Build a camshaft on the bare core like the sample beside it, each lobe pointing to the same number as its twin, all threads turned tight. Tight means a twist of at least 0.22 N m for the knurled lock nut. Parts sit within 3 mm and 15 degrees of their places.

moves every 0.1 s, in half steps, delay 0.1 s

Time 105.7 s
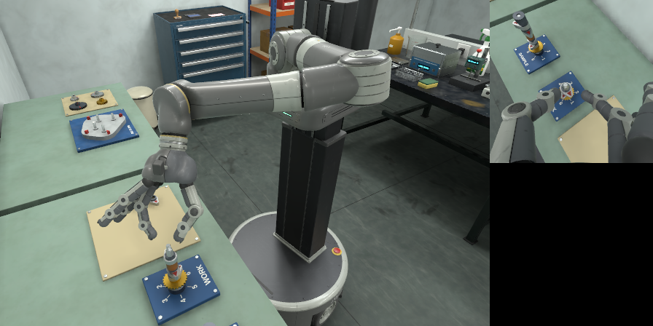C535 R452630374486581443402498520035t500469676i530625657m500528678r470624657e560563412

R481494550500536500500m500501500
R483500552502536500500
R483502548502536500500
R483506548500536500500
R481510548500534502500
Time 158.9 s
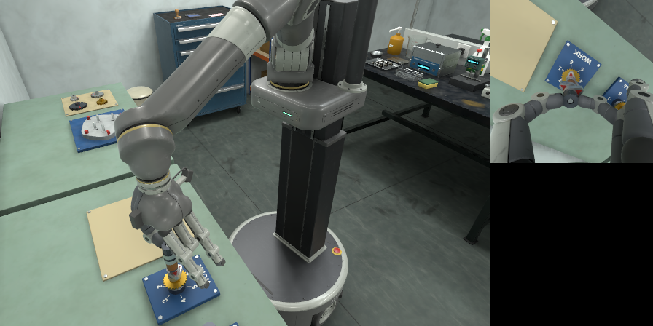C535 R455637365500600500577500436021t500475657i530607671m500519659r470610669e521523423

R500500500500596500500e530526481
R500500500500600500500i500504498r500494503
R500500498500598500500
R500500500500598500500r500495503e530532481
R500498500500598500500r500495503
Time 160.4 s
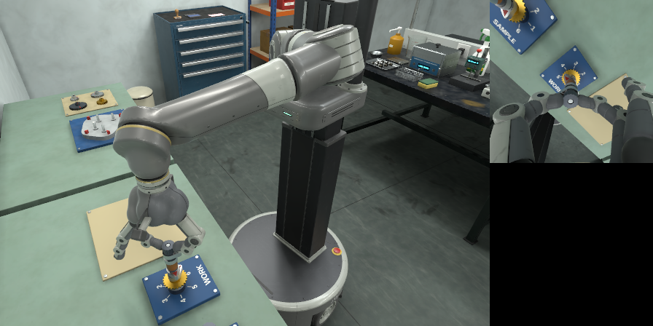C535 R455637365500600500407500538020t500476657i530597676m500520659r470595676e542552410

R500500500500598498500
R500500500502590500500
R500500500502582500500
R500500500500572500500e502538494
R500500500500566500500
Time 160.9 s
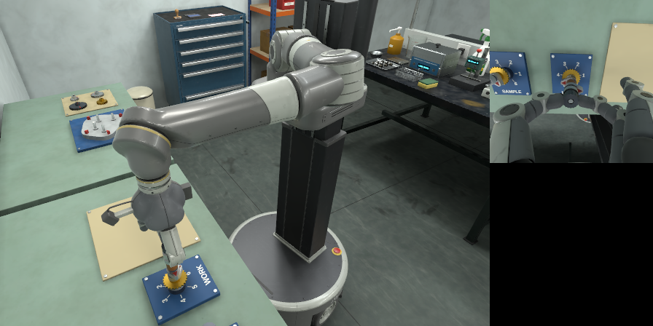C535 R455637365500600500465500594020t500476657i530596676m500520660r470595677e544563409

R500500500500564500500
R498500500500558498500
R498500500500542498500
R498500500500526500500
R498500500500512500500
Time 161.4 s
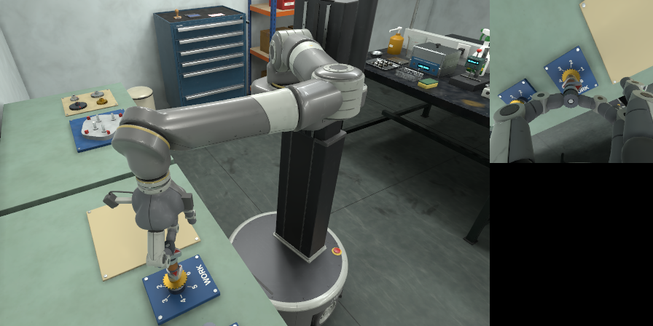C535 R455637365500600500510500599020t500476657i530596676m500520660r470595677e544569408

hold
hold
R500500500500516500500
R500500500500532500500e498520498
R498500500500546500500
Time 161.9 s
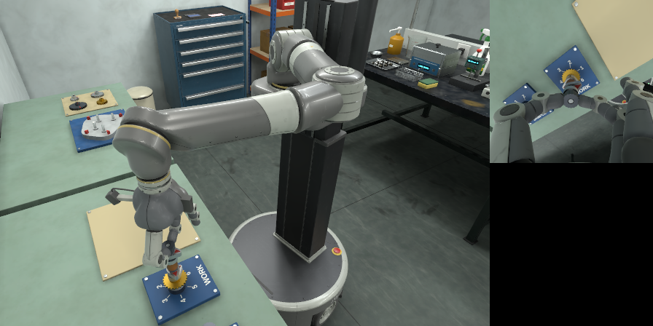C535 R456637365500600500520500598020t500476657i530596676m500520660r470595677e544569408

R498500500500556500500
R500500500500560500500
R500500500500560500500
R498500502500550500500e496526500
R498500502500536498500
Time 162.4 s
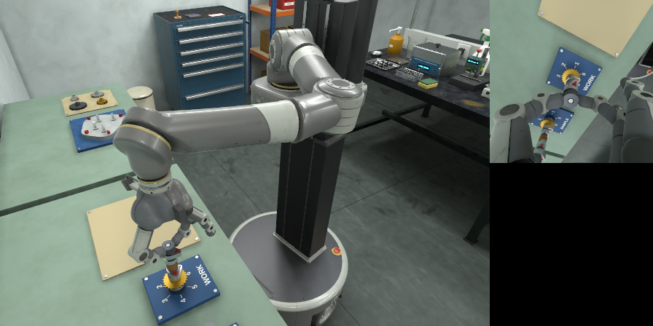C535 R456637365500600500568500573021t500476657i530596676m500520660r470595677e544578408

R498500502500520500500
R496500506500506500500
hold
hold
R494500506500482500500
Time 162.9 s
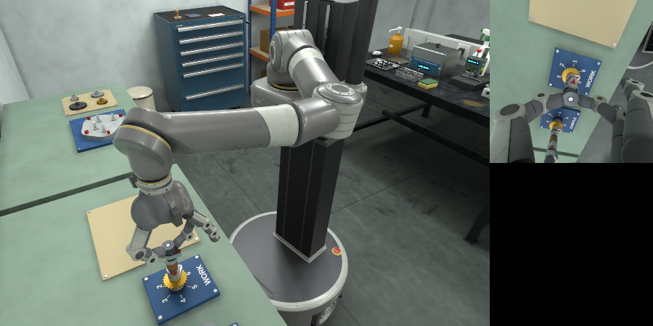C535 R456637364500600500574500567020t500476657i530596676m500519659r470595677e544579408

R494500506500464500500
R494498506500474500500
Rt500510495i500499500m500483491
Rt500503499m500494498
Rt500499500i500501500m500500501
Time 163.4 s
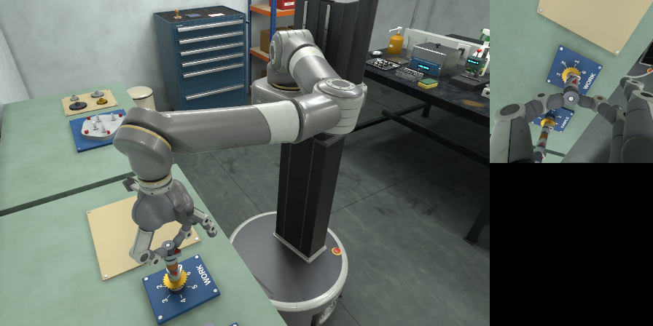C535 R456637364500600500563500578020t500476657i530595676m500520660r470595677e544576408

Rt500498500i500501500m500501500
Rt500497499m500502499
R494502506500496500500t500496500m500503499
Rt500496500
Rt500498500
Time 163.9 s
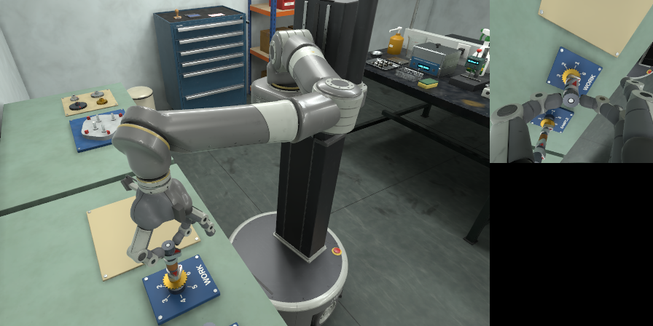C535 R455637365500600499562500579029t500472657i530597676m500524660r470595677e544576408

Ri500508496m500502500r500509496
R500500502t500501500i500516491r500517491
Ri500516490r500521487
Ri500513491r500518487
Rt500500501i500512491r500512491
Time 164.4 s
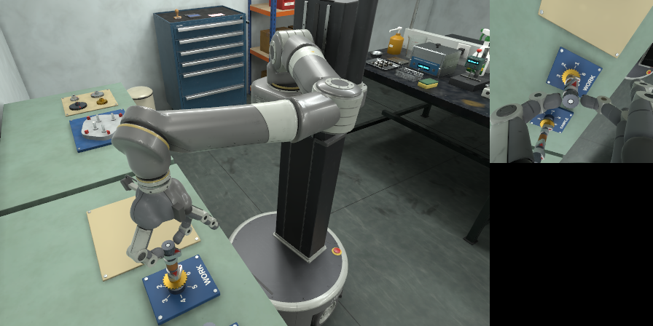C535 R455637365500600500562500579030t500472657i530613667m500526660r470615665e544576408

Ri500511491r500509493
Ri500508493
Rt500497500m500504500r500503497
Rr500501499
Rt500497500r500501499
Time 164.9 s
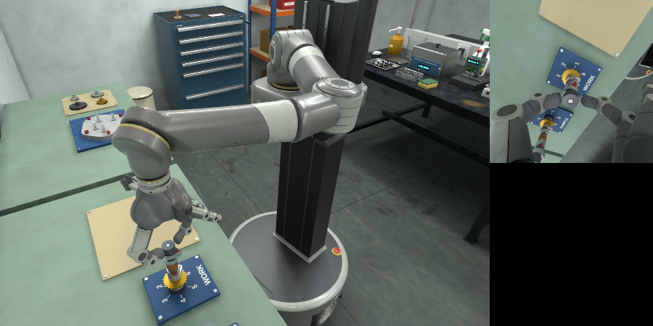C535 R456637365500600500561500579035t500470658i530624657m500528660r470623659e544576408

Rr500503497
hold
R500500500500490500500
R500500500500478500500
R500500500500456500500
R498498500500434500500e498476500
